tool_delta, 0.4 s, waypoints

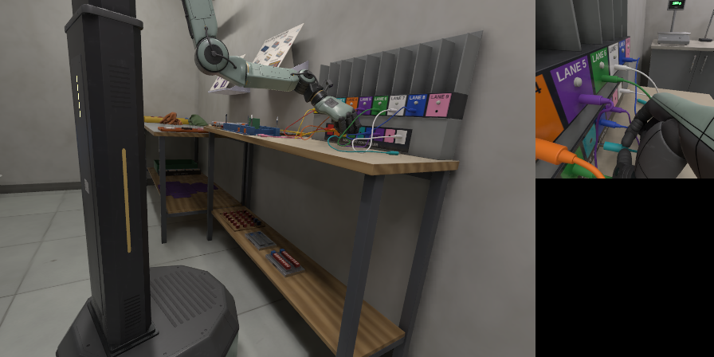R 310 39 975, 51 82 26, 45 0 -89, 0, tips 22 42 129, 25 65 131, 8 54 76, -14 51 68. Base. Camera 934, 2 23 97, 100 -7 0

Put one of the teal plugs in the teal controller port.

R515500510500500500500t500505498i501495498m500500501r500500500 B500500500
